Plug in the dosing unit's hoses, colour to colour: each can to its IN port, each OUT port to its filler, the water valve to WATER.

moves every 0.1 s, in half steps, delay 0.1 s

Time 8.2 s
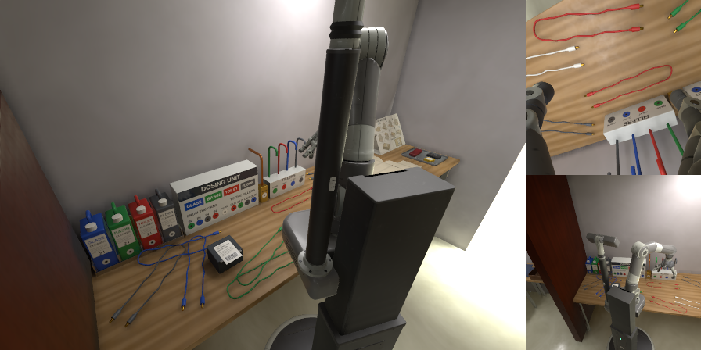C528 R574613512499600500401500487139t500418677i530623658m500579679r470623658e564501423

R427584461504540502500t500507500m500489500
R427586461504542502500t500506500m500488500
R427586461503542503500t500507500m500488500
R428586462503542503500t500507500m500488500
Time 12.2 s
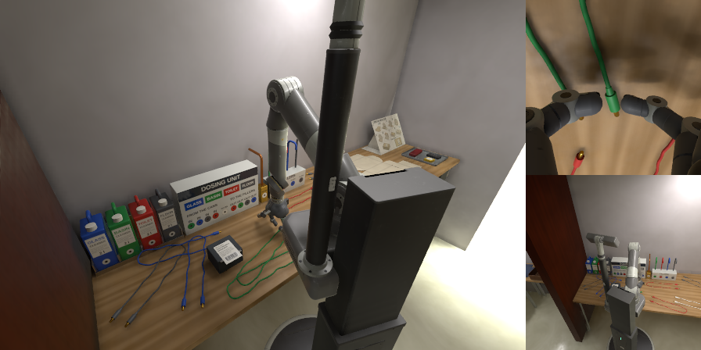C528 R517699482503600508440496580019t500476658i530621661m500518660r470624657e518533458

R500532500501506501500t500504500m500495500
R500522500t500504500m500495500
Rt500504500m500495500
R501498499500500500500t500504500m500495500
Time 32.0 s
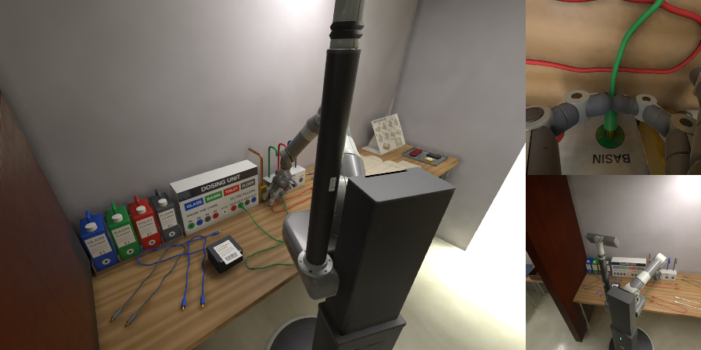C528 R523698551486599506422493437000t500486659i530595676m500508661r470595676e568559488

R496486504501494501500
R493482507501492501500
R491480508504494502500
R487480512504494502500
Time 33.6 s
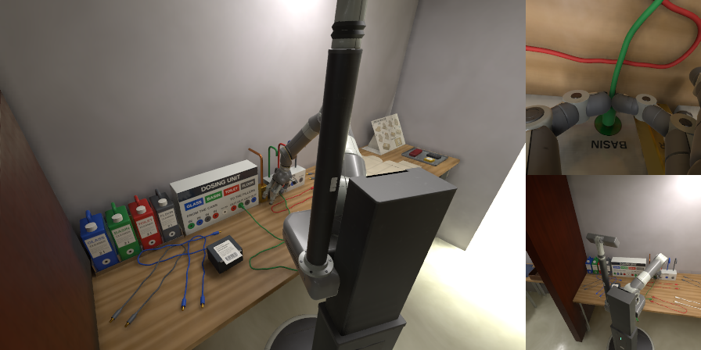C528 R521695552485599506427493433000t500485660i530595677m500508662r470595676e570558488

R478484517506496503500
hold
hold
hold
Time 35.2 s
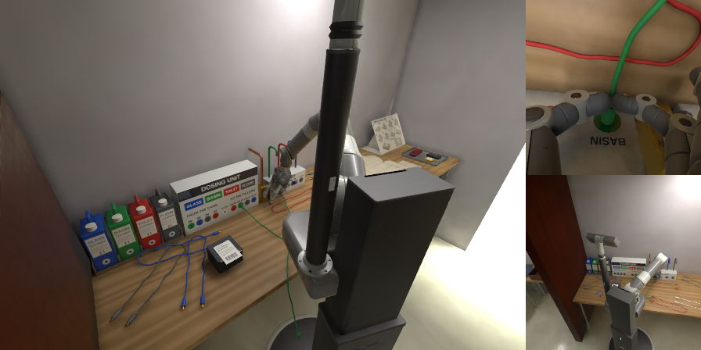C528 R521695552484598507428493431000t500485660i530595677m500508662r470595676e570557487

hold
R502498496i500500499m500471477r500501500
Rt500511490i500509495m500483485r500509495
Rt500495496i500522487m500505495r500519489
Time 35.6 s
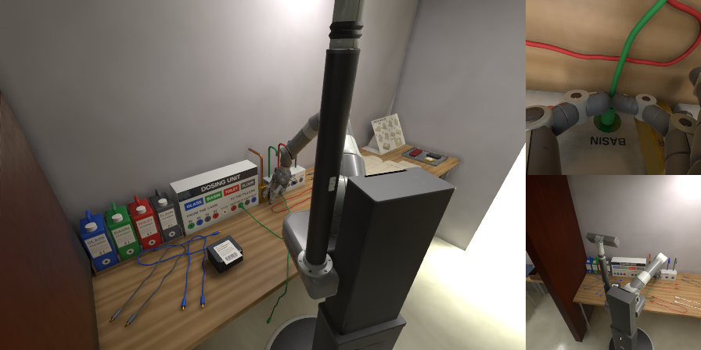C528 R521695552484598507427493431000t500485660i530595676m500508662r470595676e570557487

Rt500484498i500522487m500520498r500521487
Rt500482498i500516489m500523499r500520486
R501496499t500485501i500513490r500515489
R503482497t500493500m500508501r500509493
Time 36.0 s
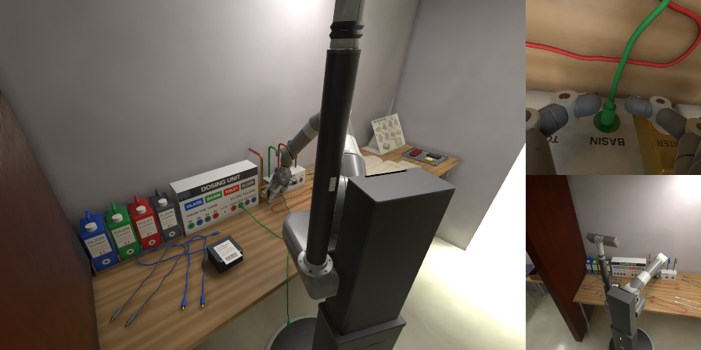C528 R522694552484598507428493431030t500472658i530617663m500526660r470618662e571557487

R509466495t500498501
R516456488t500500501
R521458478497502500500t500501500m500499500r500501499
R536456465494506500500
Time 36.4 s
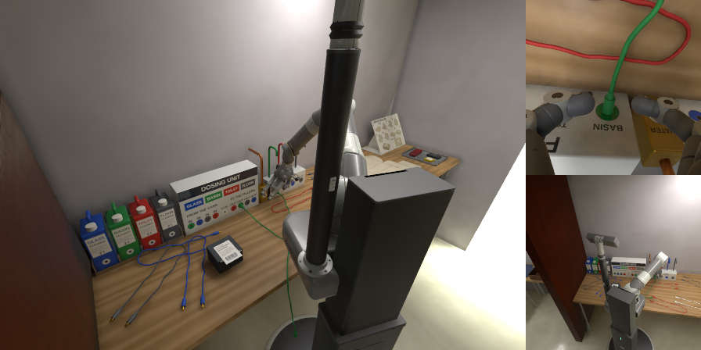C528 R524687550484598508428493431039t500468658i530625657m500530660r470623659e573551484

R551452452493510501500r500503497
R561450442491512502500
R563454441489510502500
R548464452490508501500
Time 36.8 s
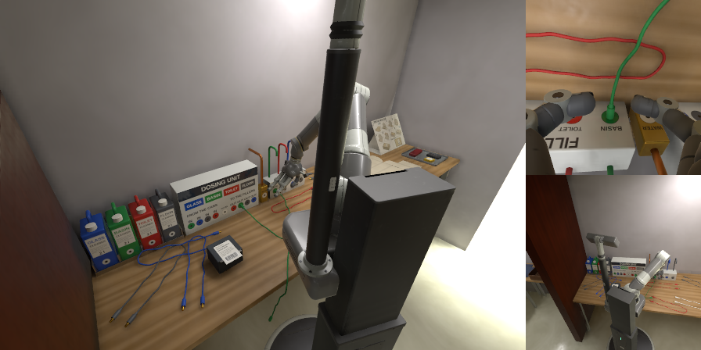C528 R536676538483599504423489438038t500468658i530625657m500530660r470623659e581540476

R533476468493506501500
R515488484
hold
hold
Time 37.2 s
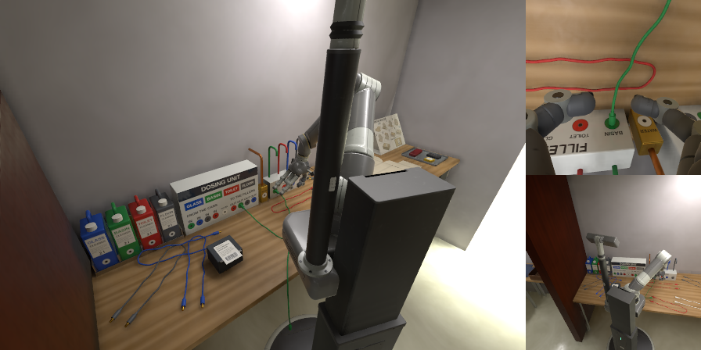C528 R542671532482598501421486441038t500468658i530625657m500530660r470622659e586534470

hold
hold
hold
hold
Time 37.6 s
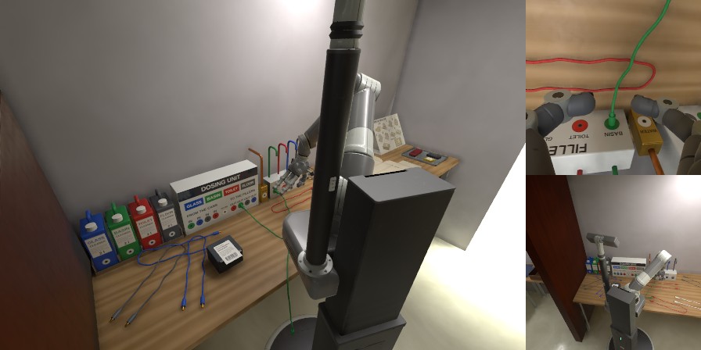C528 R542672532483598500421486441038t500468658i530625657m500530660r470622659e586534470

hold
hold
hold
hold
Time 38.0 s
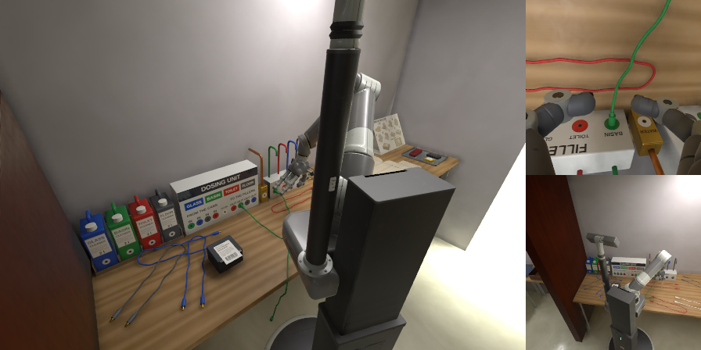C528 R542672532483598500421486441038t500468658i530625657m500530660r470622659e586534470

hold
hold
hold
hold
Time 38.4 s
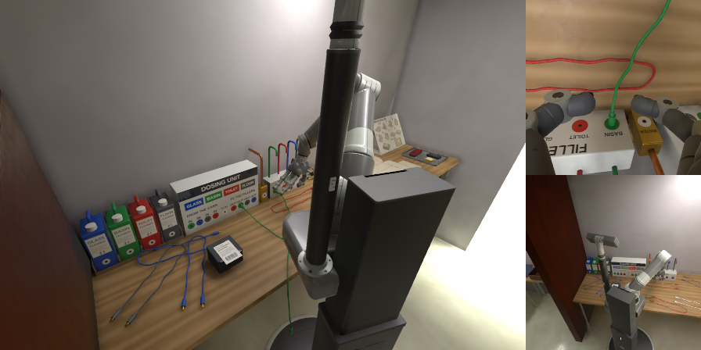C528 R542672532483598500421486441038t500468658i530625657m500530660r470622659e586534470

hold
hold
hold
hold
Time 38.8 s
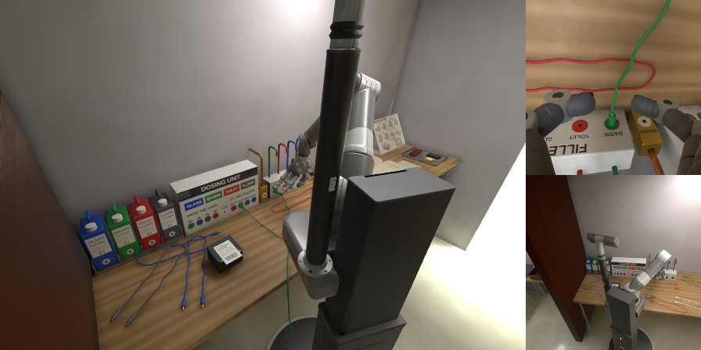C528 R542672532483598500421486441038t500468658i530625657m500530660r470622659e586534470

hold
hold
hold
hold
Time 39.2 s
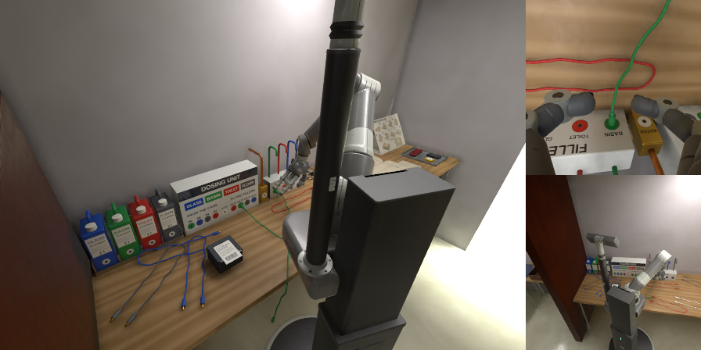C528 R542672532483598500421486441038t500468658i530625657m500530660r470622659e586534470

hold
hold
hold
hold
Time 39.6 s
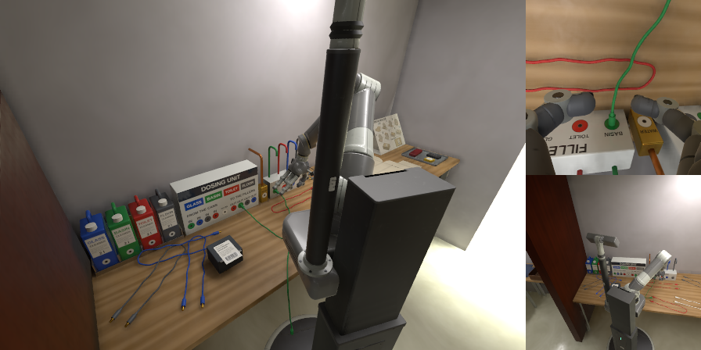C528 R542672532483598500421486441038t500468658i530625657m500530660r470622659e586534470

hold
hold
hold
hold
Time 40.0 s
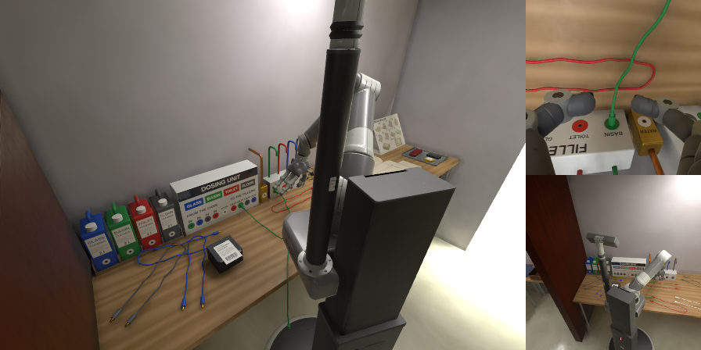C528 R542672532483598500421486441038t500468658i530625657m500530660r470622659e586534470

hold
hold
hold
hold
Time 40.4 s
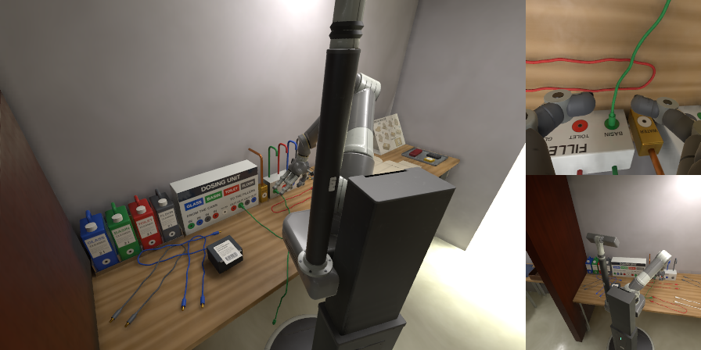C528 R542672532483598500421486441038t500468658i530625657m500530660r470622659e586534470

hold
hold
hold
hold
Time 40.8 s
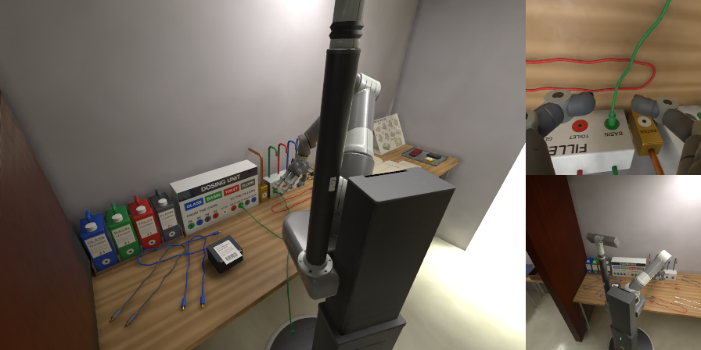C528 R542672532483598500421486441038t500468658i530625657m500530660r470622659e586534470

hold
hold
hold
hold
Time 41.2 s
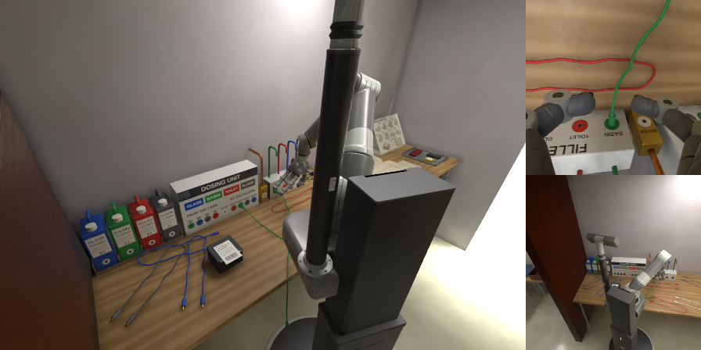C528 R542672532483598500421486441038t500468658i530625657m500530660r470622659e586534470

hold
hold
hold
hold
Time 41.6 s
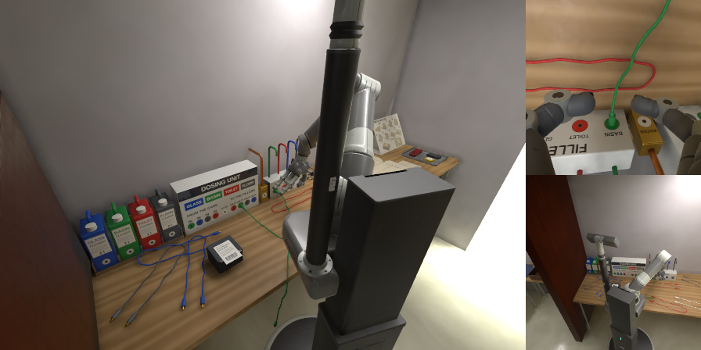C528 R542672532483598500421486441038t500468658i530625657m500530660r470622659e586534470

hold
hold
hold
hold
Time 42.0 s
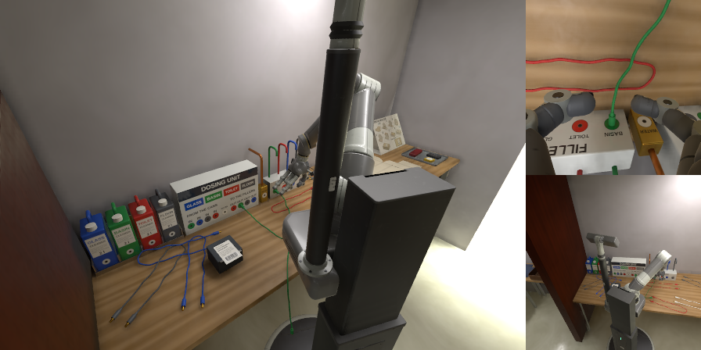C528 R542672532483598500421486441038t500468658i530625657m500530660r470622659e586534470

hold
hold
hold
hold
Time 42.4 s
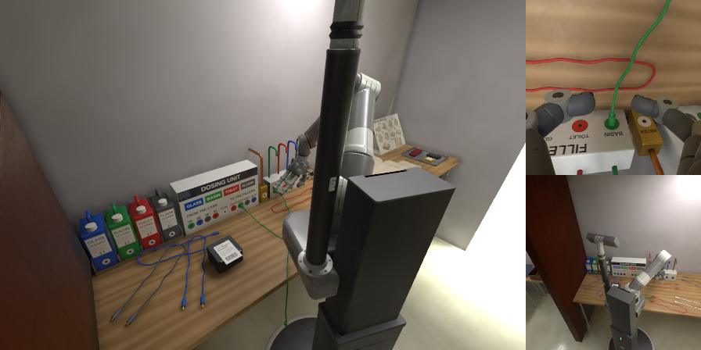C528 R542672532483598500421486441038t500468658i530625657m500530660r470622659e586534470

hold
hold
hold
hold
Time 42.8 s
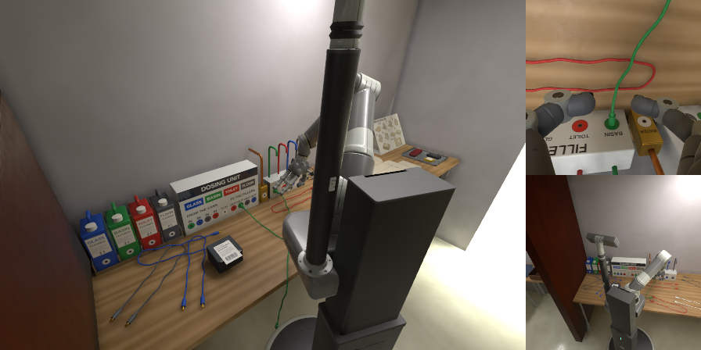C528 R542672532483598500421486441038t500468658i530625657m500530660r470622659e586534470

hold
hold
hold
hold
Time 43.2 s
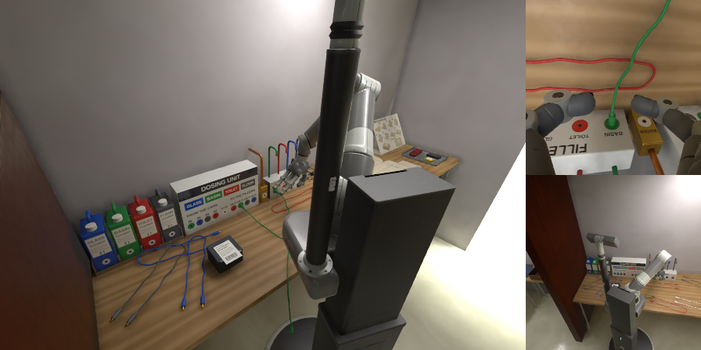C528 R542672532483598500421486441038t500468658i530625657m500530660r470622659e586534470

hold
hold
hold
hold
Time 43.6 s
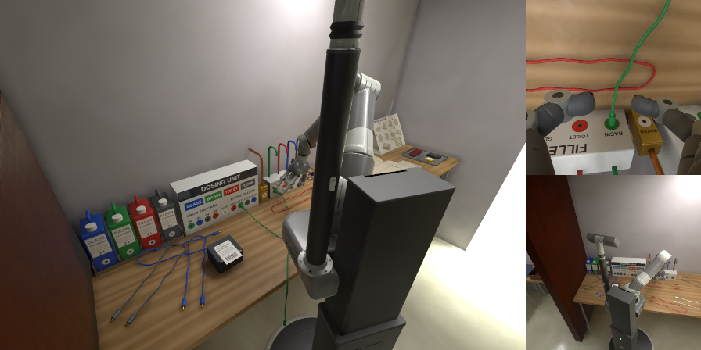C528 R542672532483598500421486441038t500468658i530625657m500530660r470622659e586534470

hold
hold
hold
hold
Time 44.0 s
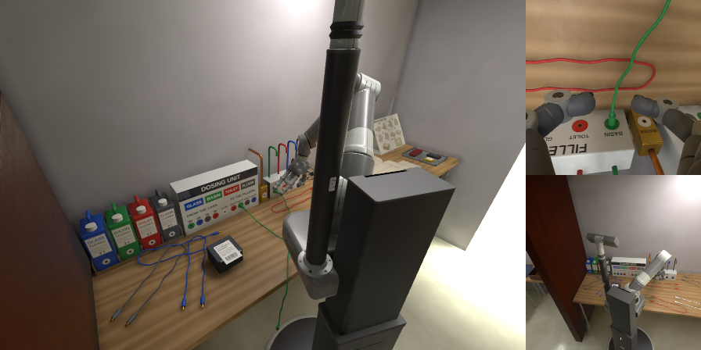C528 R542672532483598500421486441038t500468658i530625657m500530660r470622659e586534470

hold
hold
hold
hold
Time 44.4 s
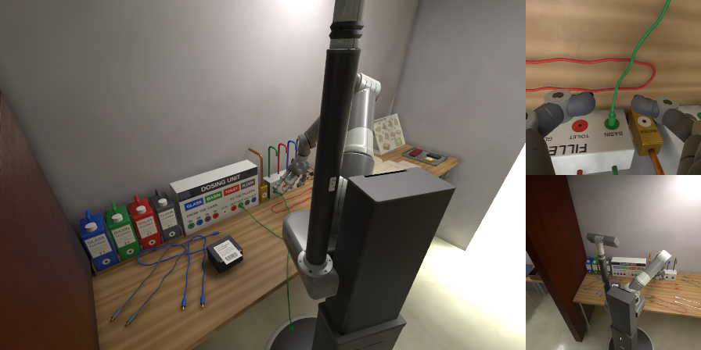C528 R542672532483598500421486441038t500468658i530625657m500530660r470622659e586534470

hold
hold
hold
hold
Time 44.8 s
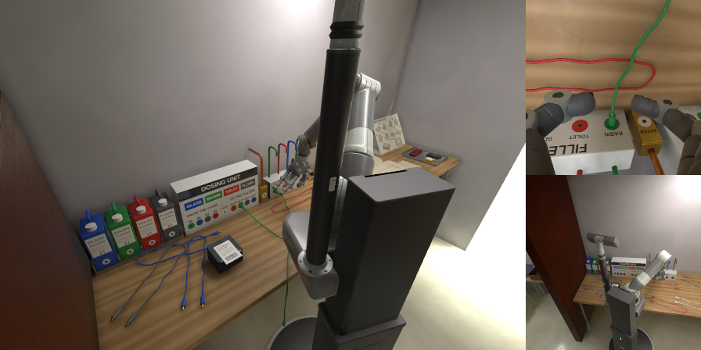C528 R542672532483598500421486441038t500468658i530625657m500530660r470622659e586534470

hold
hold
hold
hold
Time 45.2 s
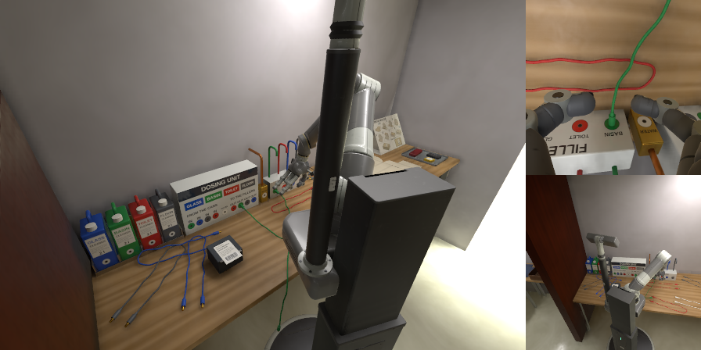C528 R542672532483598500421486441038t500468658i530625657m500530660r470622659e586534470

hold
hold
hold
hold
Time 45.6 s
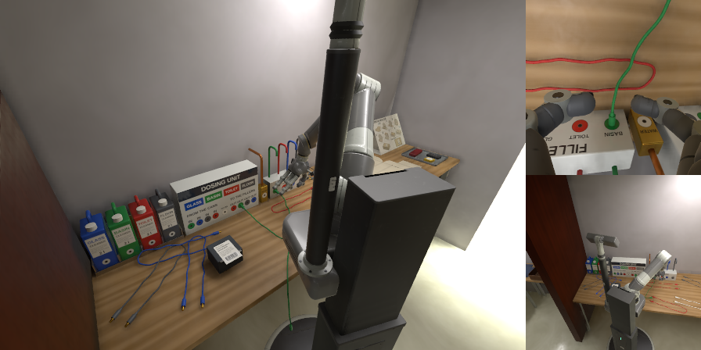C528 R542672532483598500421486441038t500468658i530625657m500530660r470622659e586534470

hold
hold
hold
hold
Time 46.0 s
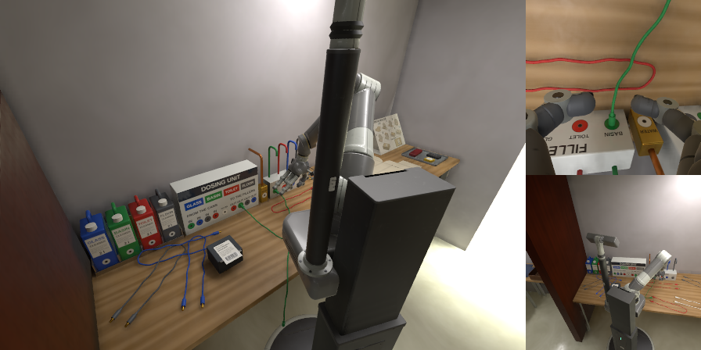C528 R542672532483598500421486441038t500468658i530625657m500530660r470622659e586534470

hold
hold
hold
hold
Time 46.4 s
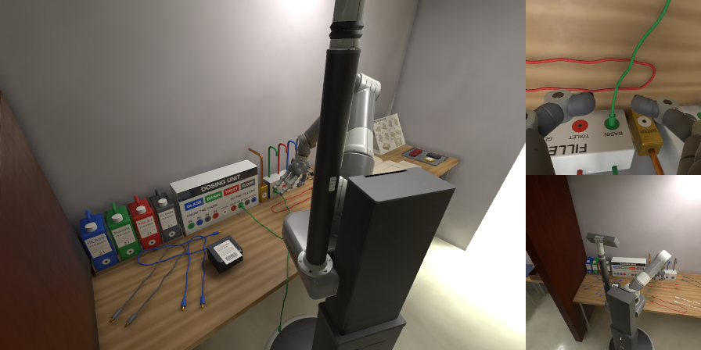C528 R542672532483598500421486441038t500468658i530625657m500530660r470622659e586534470

hold
hold
hold
hold
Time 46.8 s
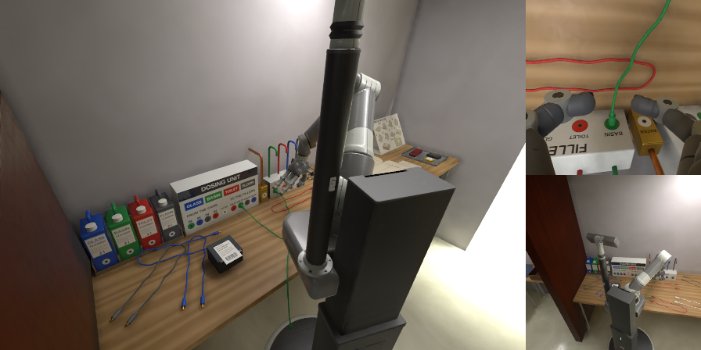C528 R542672532483598500421486441038t500468658i530625657m500530660r470622659e586534470

hold
hold
hold
hold
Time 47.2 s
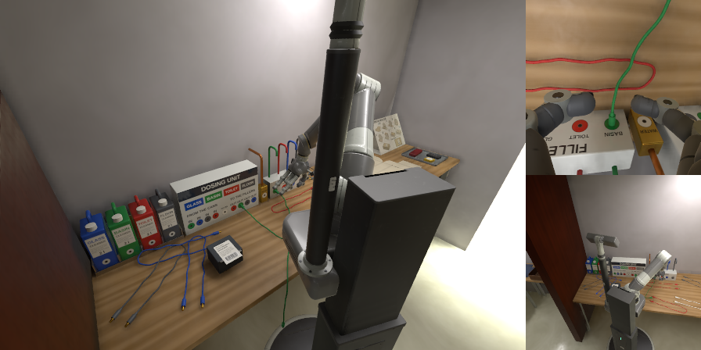C528 R542672532483598500421486441038t500468658i530625657m500530660r470622659e586534470

hold
hold
hold
hold
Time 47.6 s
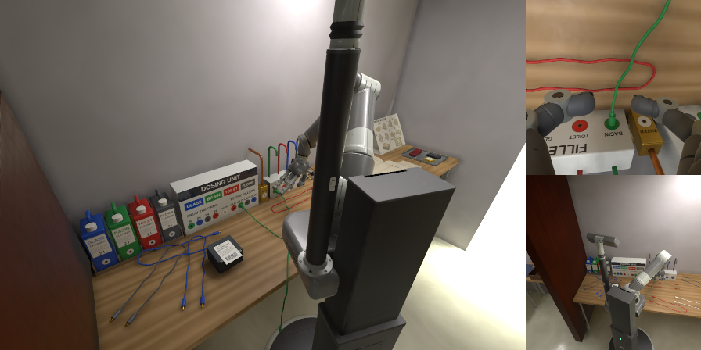C528 R542672532483598500421486441038t500468658i530625657m500530660r470622659e586534470

R510500496500516500500
R520500490500532500500
R532500485500548497500
R542500481500562497500
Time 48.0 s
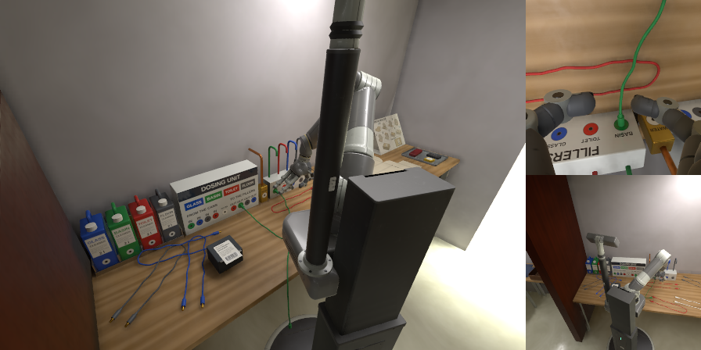C528 R545672531483599503412486455038t500468658i530625657m500530660r470622659e586532469

R545500478499570499500
R548500476499572499500
R549500477497572497500
R548500478497574497500
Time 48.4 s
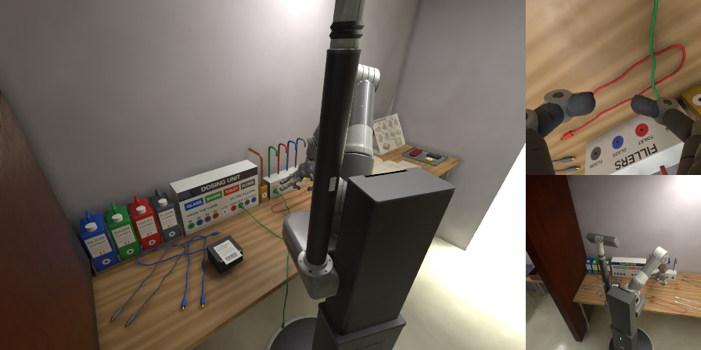C528 R554672527488599510401487501038t500468658i530625657m500530660r470622659e581525463

R547500477497574497500
R548500478497574497500
R548500478499572499500
R547502477497572500500
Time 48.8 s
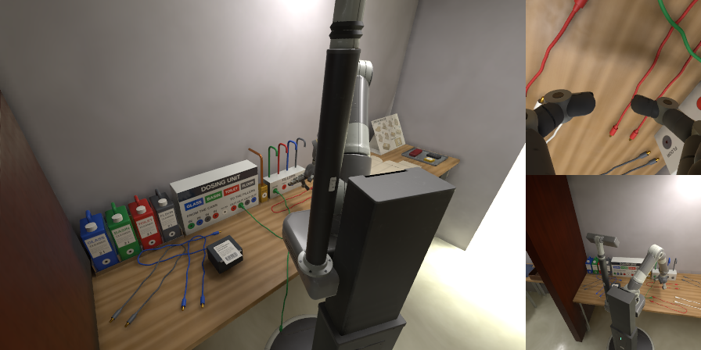C528 R566672522497599513422490561038t500468658i530625657m500530660r470622659e574521460

R549502477497574500500
R549502477496574498500
R547500477496572498500
R548500478497572500500
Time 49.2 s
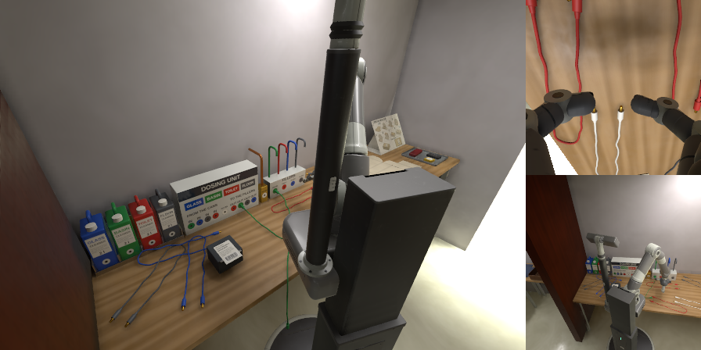C528 R577672516504599510468491594038t500468658i530625657m500530660r470622659e568519458

R549500477499572501500
R548500476499572501500
R545500478497570500500
R539502481497562500500
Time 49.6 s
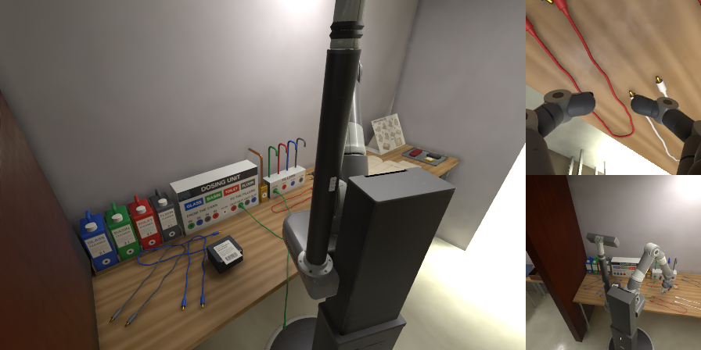C528 R587672512507600507517492598038t500468658i530625657m500530660r470622659e565519459

R530502486499548501500
R523500490499532501500
R513500494500516500500
hold
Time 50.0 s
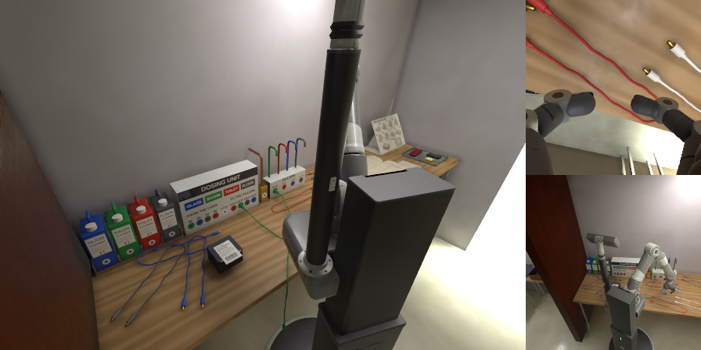C528 R595673508507600502555494584038t500468658i530625657m500530660r470622659e564520460

hold
hold
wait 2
B500500503
B500500508
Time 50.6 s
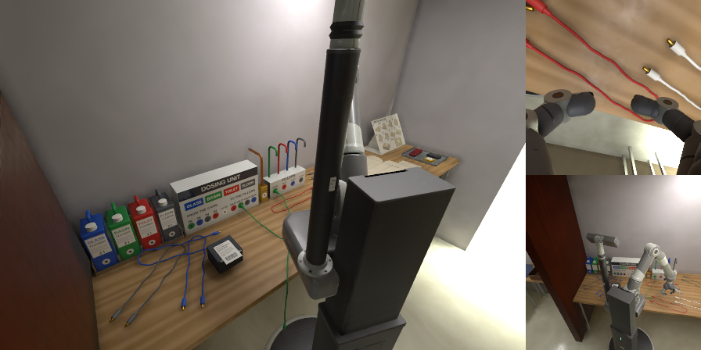C528 R595673508508600502555494583038t500468658i530625657m500530660r470622659e564520460

B500500514
B500500520
B500500525
R499500501 B500500530
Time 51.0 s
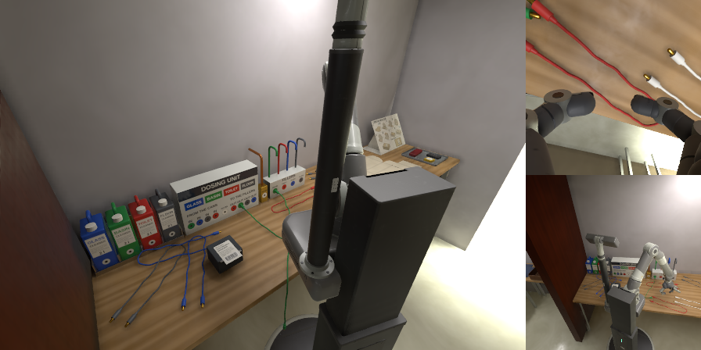C528 R590673509508600503551494586038t500468658i530625657m500530660r470622659e561520460

B500500535
B500500540
R499498499 B500500545
B500500550
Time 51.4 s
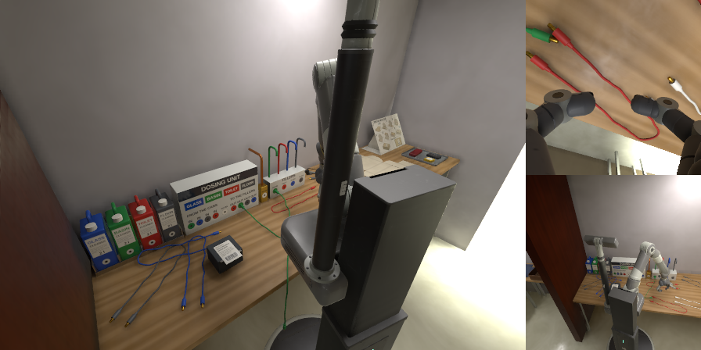C528 R578673511507600503543494590038t500468658i530625657m500530660r470622659e553520459

B500500555
B500500558
B500500562
R500500500 B500500566
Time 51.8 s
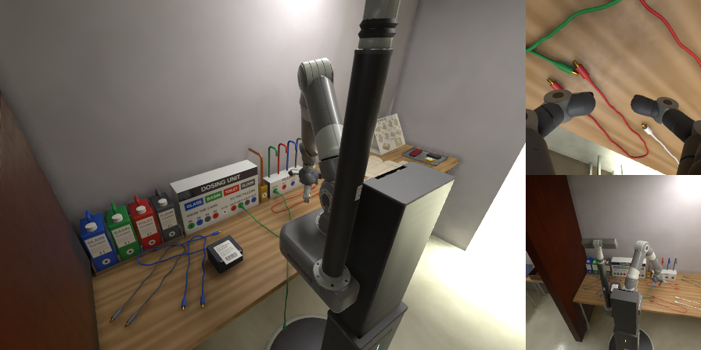C528 R554672510507600505526494596038t500468658i530625657m500530660r470622659e540520455

B500500569
B500500572
R499500499 B500500575
B500500577
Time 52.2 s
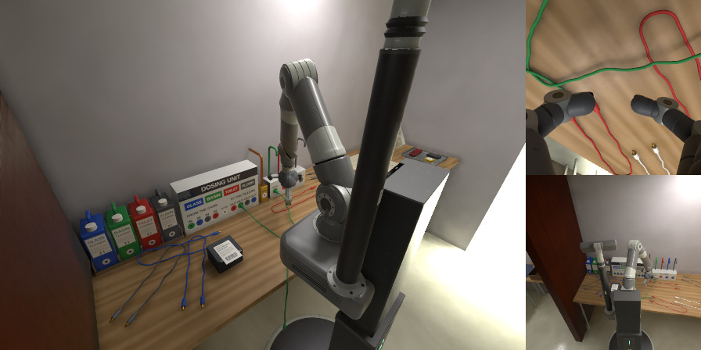C528 R528673505505600506505494600038t500468658i530625657m500530660r470622659e526520448

B500500579
B500500581
B500500582
R500500500 B500500583
